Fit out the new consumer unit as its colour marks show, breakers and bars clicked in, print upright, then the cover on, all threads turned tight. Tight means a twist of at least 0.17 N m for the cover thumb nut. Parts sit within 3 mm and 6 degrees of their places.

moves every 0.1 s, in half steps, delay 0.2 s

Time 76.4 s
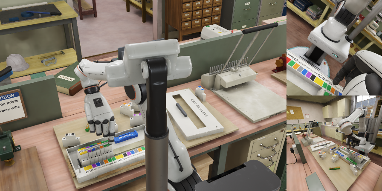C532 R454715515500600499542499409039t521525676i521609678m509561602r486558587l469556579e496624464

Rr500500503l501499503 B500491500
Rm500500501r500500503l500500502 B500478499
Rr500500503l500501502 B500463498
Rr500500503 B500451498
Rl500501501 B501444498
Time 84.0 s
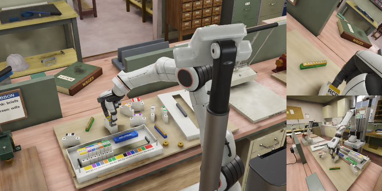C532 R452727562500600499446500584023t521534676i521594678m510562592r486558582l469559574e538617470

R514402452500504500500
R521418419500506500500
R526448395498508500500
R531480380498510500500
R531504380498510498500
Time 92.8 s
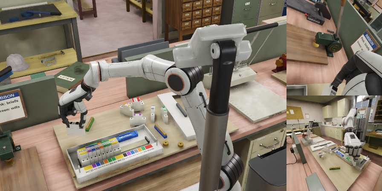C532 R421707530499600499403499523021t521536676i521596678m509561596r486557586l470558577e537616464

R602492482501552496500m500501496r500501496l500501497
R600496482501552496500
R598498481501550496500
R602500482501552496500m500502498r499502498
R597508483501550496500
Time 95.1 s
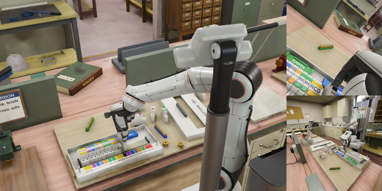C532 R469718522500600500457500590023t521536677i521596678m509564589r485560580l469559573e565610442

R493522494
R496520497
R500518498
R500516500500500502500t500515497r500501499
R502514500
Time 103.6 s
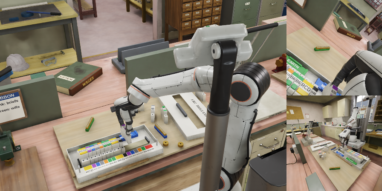C532 R473715524500600501455499589022t521538676i521599677m509564589r485561579l469559572e569610440

hold
hold
hold
hold
hold
R504498501500502500500
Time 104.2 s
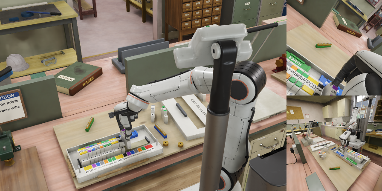C532 R473719523500600501456500590022t521538676i521599677m509564589r485561579l469559572e568610441

hold
hold
R495508497500500502500
R488518491499498504500
R489522492
R493522494
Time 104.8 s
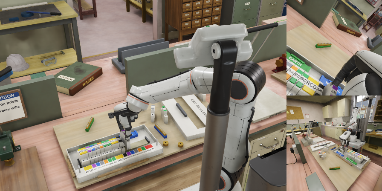C532 R472720523500600500457499590022t521538676i521599677m509564589r485561579l469559572e567610441

R496520497
R498518498
R500516498
R502516498
R502518500
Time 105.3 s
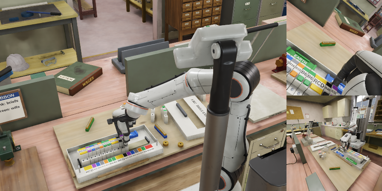C532 R470726522499600500456499590022t520538676i521599677m509564589r485561579l469559572e564610443

R502524500
R502530498
R502532498
R504522499
R504510501
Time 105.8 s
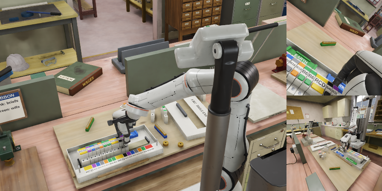C532 R470727521498600500456499590022t519538675i521598677m509564589r485561579l469559572e563610444

R504500501
R502492498
R502492498
hold
hold
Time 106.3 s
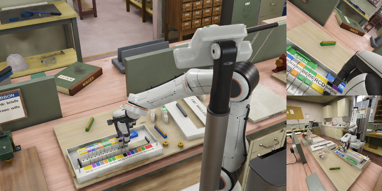C532 R471726521499600500456499590022t520538676i521599677m509564589r485561579l469559572e564610443

R502496500t501507499i501493499
R502498500t500501500i499500500
R502496500t500499500i500501500
R502490500t500499500i500502500
R505470505t500498500i500502500
R514452513t500498500i500503500
R537456536t500489500i500509500m500498506r500498505l501497503
R561474560t501487500i500510500m500497510l500498504
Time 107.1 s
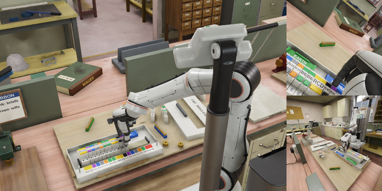C532 R471723522499600500456499590026t520536676i521601678m509564589r485561579l469559572e565610442

R573488572i500506500m500498512r500498510l501497508
R574492577m500500509r500498507l500500505
R574496577t501498500i501500500m499500506r500500505l501499503
R576498577502502498500m499500504r500500503l501500502
R581498580r500500503l501500502
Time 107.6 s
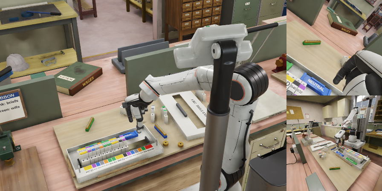C532 R488716539498600500456500590042t521523676i521611678m509562602r486558589l469556580e566610439

R583500583r500500503l501500502
R586500587r500499502l500500503
R588502588500502498500r500499502
R593502593
R591502592l501499501
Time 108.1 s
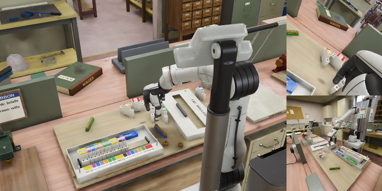C532 R507716560498600500457499590043t521522676i522611678m508562605r486558593l469556583e562610445

R590500590
R592500590
R592500590
R590502590
R588500590
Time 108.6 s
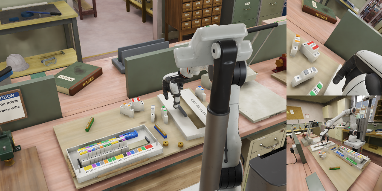C532 R534716587498600499457500590043t521522676i522611678m508562605r486557594l470555585e562613467

R586500589
R588500590502502498500
R588502588
R585504585
R581506582
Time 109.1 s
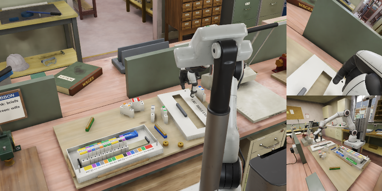C532 R558717612499600499458500591043t521522676i522611678m508562605r486557594l470555585e568622489

R559512561
R541512541
R518508520
R505500505
hold
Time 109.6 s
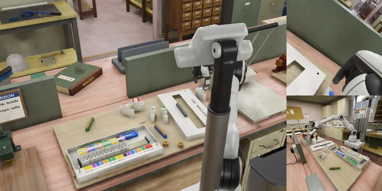C532 R574720629499600499458501591043t521522676i522611678m508562605r486557594l470555585e575633503

hold
hold
hold
R497498495
R495496495
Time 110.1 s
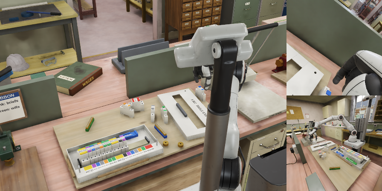C532 R575720630499600500458500591043t521522676i522611678m508562605r486557594l470555585e575633503

hold
hold
hold
R502512498t500506500i500496500
R502526498500502498500
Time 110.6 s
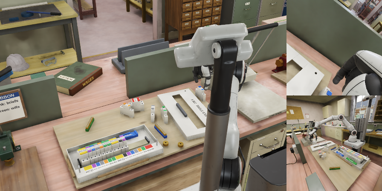C532 R574720630499600500458500591043t521522676i522611678m508562605r486557594l470555585e574633503

R501532496i500496500
R498526498t500504500i500496500
R500516498t500504500i500496500
R500510498t500504500i500496500
Rt500504500i500496500
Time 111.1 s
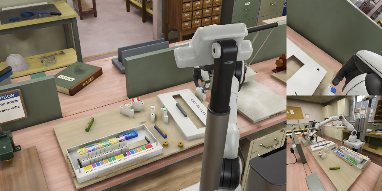C532 R575727630500600500459500591032t522530676i522605678m508562605r486557594l470555585e575634504

Rt500504500i499496500
Ri499496500
Rt500503500i499496500
Rt500503500i500496500
Rt500504500i500495500
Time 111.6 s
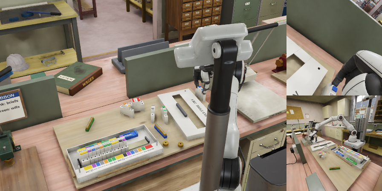C532 R575727630500600500459500591025t521535676i521601678m508561605r486557594l470555585e575634504

Rt500499500i500495500
Rt500502499i500497499r500501499
Rt501508498i501492498m500500497r500501496l501501497
Rt501516497i501488497m501500495r500500496l501501496
Rt501515497i501487497r500500496
Rm500500495r500500496l501501496
Ri502486497m500500496r500500496
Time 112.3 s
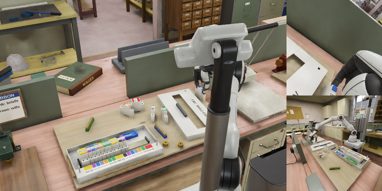C532 R575727630500600500459500591021t522537676i522598678m509561601r486557591l470556582e575634504

R498492498m500500496r500501496l501501497
R497470495m500500496r500501496l500501497
R494442491500506500500m500500496r500501496l500501497
R479420473500522500500m500500496r500501496l500501497
R460416457500536500500m500501496r500501496l500501497
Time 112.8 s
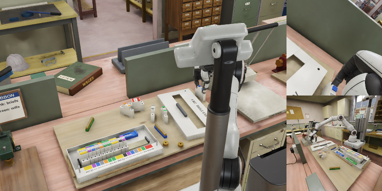C532 R574724629500600500459500591021t522537676i522598678m509562595r486558585l470558577e574632502

R449432449500540498500
R451458449500540498500m500502498r499502498l500501498
R455476452498540500500
R453482449498540500500
R455486452498540498500
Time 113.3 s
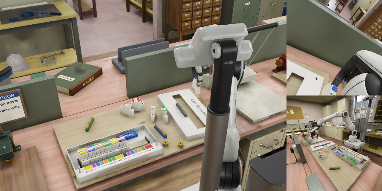C532 R565708620500600501488499599022t521537676i522598678m509563590r486559580l469559573e567621487

R453490451498540498500
R451492449498542498500
R450496445498544498500
R445498442498548500500
R442498437496552499500
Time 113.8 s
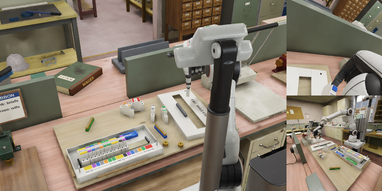C532 R553705607499600501526499596022t521537676i522598678m509564589r486560580l469560572e560615473

R437498432496558497500
R433498429498562498500
R430500426498562498500
R430500424496562499500
R430500424494562499500
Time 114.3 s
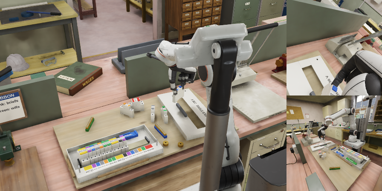C532 R535704588500600502575499567022t521537676i522598678m509564589r486560580l469560572e552614469

R431502427494562499500
R431502427496564501500
R431502427496562501500
R430502424496562501500
R430504424496562501500
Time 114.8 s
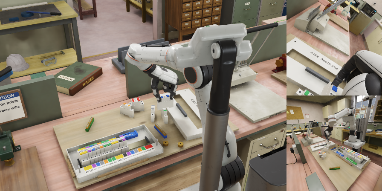C532 R517704568500600502599500514022t521537676i522598678m509564589r486560580l469560572e541618475

R433502427496562501500
R432502425496564501500
R433504427495562503500
R432510425495562503500
R434514425498562502500
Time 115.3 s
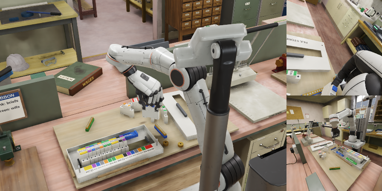C532 R498704548501600502590500457022t521537676i522598678m509564589r486560580l469560572e531624480

R434522425498562502500
R435534427497560504500
R446546438497552505500
R466552458497534505500
R484544478497518504500
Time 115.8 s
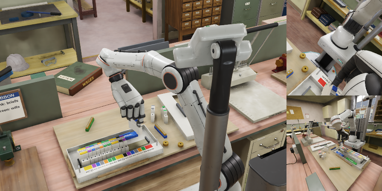C532 R481711530502600501554500416022t521537676i522598678m509564589r486560580l469560572e527626481

R496524491
hold
hold
hold
R502498498500500502500
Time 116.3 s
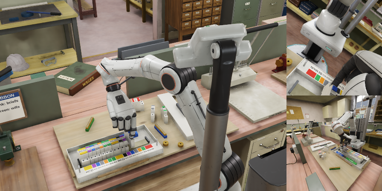C532 R477718525501600500543500410022t521537676i522598678m509564589r486560580l469560572e527627482

hold
R496506497500500502500
R491514494499502504500
R491520494
R495520495
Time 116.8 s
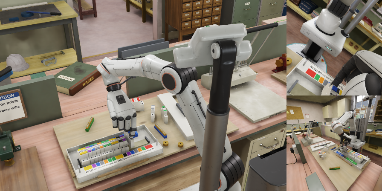C532 R476720525500600500543500410022t521537676i522598678m509564589r486560580l469560572e526627482

R497518495
R498516498
R502516498
R502516498
R502516498
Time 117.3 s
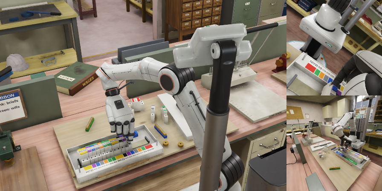C532 R474725524499600499542500409022t521537676i522598678m509564589r486560580l469560572e525628483

R502522500
R502526500
R502530500
R502522500
R502510500
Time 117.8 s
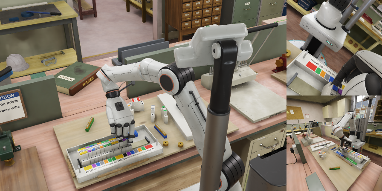C532 R474727524498600500542500409022t521537676i522598677m509564589r486560580l469560572e524629483

R502500500
R502492500
R502490498
hold
hold
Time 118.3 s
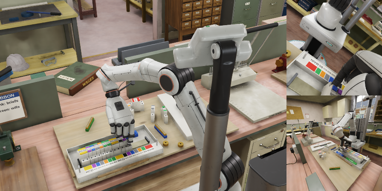C532 R474726524499600499542500409022t522537676i522598678m509564589r486560580l469560572e525629483

R502494500t501512498i501488498r500501499
R502496500t500505499i500495499
R502494498t500499500i500500499r500499500
R502488498i500501500r500499500
R504468503502496500500t500498500i500501500
R507452507502490500500t500498500i500502500
R516458522500470500500t500495500i500504500m500500501r500500501l500500501
R523478537500452498500t500489500i500510500m500499507r500500505l500499502
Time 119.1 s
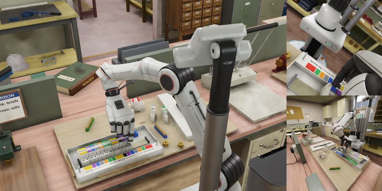C532 R474722525498600500544501410025t521536676i521600678m509564589r486560580l469560572e526627482

R525490548500442498500t500488500i500509500m500499508r500499505l501497507
R527492548500440498500m500500508r500498510l501498504
R529494549500438498500m500500508l501498507
R527498546503440496500m500499507r500499507l501499506
R527498546503438496500m500499506
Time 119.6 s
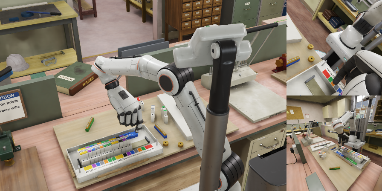C532 R480716536498600499580501440043t521523676i521610678m509563598r486558588l469557578e524628482

R527498546502438498500r500500502
R529498547502440498500r500500501l500500502
R529500549502438498500
R529500549502438498500
R529500549504438501500
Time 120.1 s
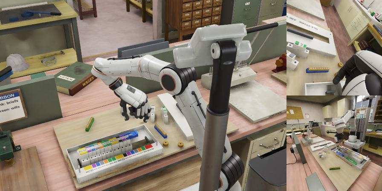C532 R487716548499600499600501493043t521522676i521611678m509562605r486557593l470556584e527624478

R529500547504440501500
R527498546504440501500
R527498546502438498500
R527498546502438500500
R529500547504438501500
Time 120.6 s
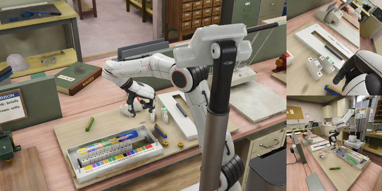C532 R493716562499600499588501548043t521522676i521611678m509562605r486557594l470556585e537618471

R529500547504440501500
R527502546504440501500
R527502546504440503500
R528504545504442503500
R526506542504444503500
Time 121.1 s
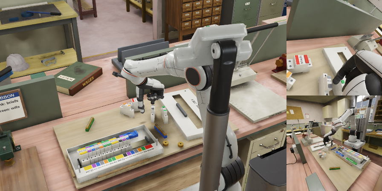C532 R500717575500600499548501588043t521522676i521611678m509562605r486557594l470556585e547614466

R520508533504456503500
R516510524504470503500
R510508512504484501500
hold
hold
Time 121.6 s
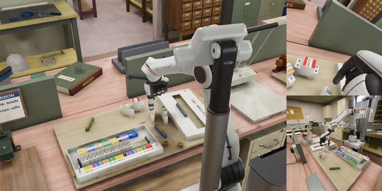C532 R505719584499600500509500600043t521522676i521611678m509562605r486557594l470556585e551614467

R502498498
hold
hold
R502500498
R504502499
hold
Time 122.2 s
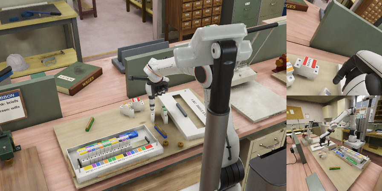C532 R506719585499600501508499600043t521522676i521611678m509562605r486557594l470556585e552613466

hold
hold
R500514498498500500500t500506500i500495500
R499528496
R499532496
R500526498t500504500i500496500
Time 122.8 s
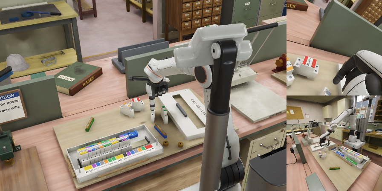C532 R506722584499600500508500600039t521524676i521608678m509562605r486557594l470556585e551614468

R502518498t500504500i500496500
R502510498t500504500i500496500
R502502498500500500500t500504500i500496500
Rt500504500i500496500
Ri500496500
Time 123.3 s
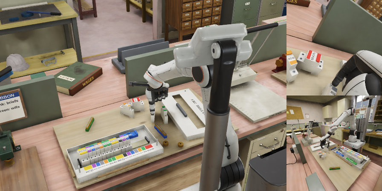C532 R506727584499600500508500600030t521531676i522602678m509562605r486557594l470556585e550615470

Rt500504500i500496500
Ri500496500
Rt500499500i499500500
Rt500504499i500495499m500500499r500500499l501500499
Rt501510498i501490498m500500495r500500496l501500496
R500482498t501515497i502486497
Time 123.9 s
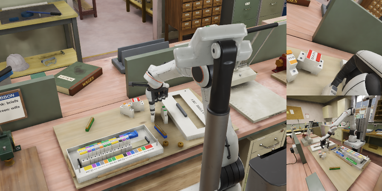C532 R506727584499600500508500600025t521534677i521599678m509562605r486557594l470556585e550615470

R499456496500498500500m500500495r500500496l501501496
R493428482500494500500t501515497i502486497m500500495r500500496l501501496
R484410458500490500500r500500496
R472412429500482500500m500500496r500501496l500501497
R459436404498474500500m500500496r500501496l500500497
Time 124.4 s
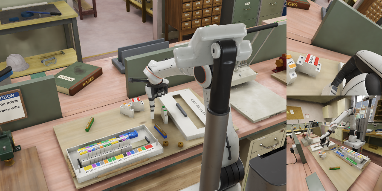C532 R505719583500600500506500600022t521536676i522597678m509562599r486557588l470557580e552613465

R452462388498470500500
R451482382498468502500m500500496r499501496l500501497
R451496382498468502500m500501496l500501497
R451508382496468501500
R451524384496468501500m500502498r500502498l500501498
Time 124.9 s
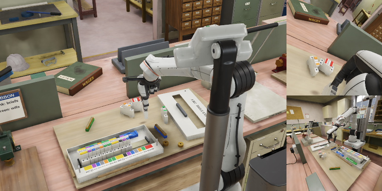C532 R493704555500600501481499598022t521536676i522597678m509562592r486558582l470558575e565610442

R456544397496472501500
R466556417496478501500
R481558453496488501500
R494544480
R500524492498498502500
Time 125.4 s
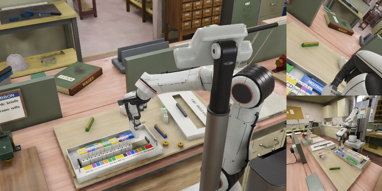C532 R482713529500600501458499591023t521536676i522597678m509564589r486560580l469559572e571611437

R500504498
hold
R500500500498500502500
hold
hold
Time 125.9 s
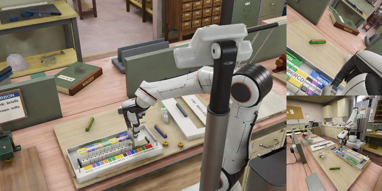C532 R481718527500600500457500590023t521536676i522597678m509564589r486560580l469559572e570610437

R502498498
R498504498502500500500
R493514494
R491522494502500498500
R491522494
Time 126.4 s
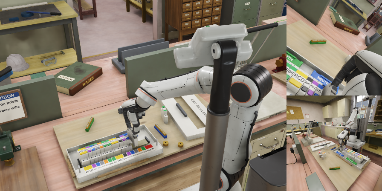C532 R481719527499600500457500590023t521536676i522597678m509564589r486560580l469559572e570610438

R495520497
R498520500
R500518500
R502518498
R502518498
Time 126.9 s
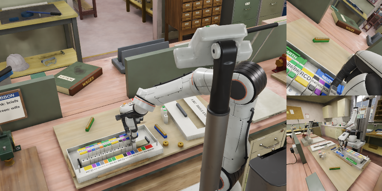C532 R479725526500600501457499590023t521536676i522597678m509564589r486560580l469559572e567610441

R502522498
R502526500
R504530501
R504526499
R504514499
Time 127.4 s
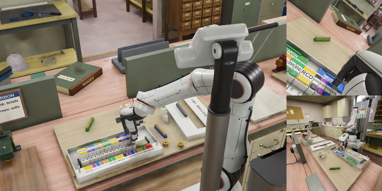C532 R478727526499600501457499590023t520536676i522596678m509564589r486560580l469559572e566610442

R504504499
R504494499
R502492498
R502492500
hold
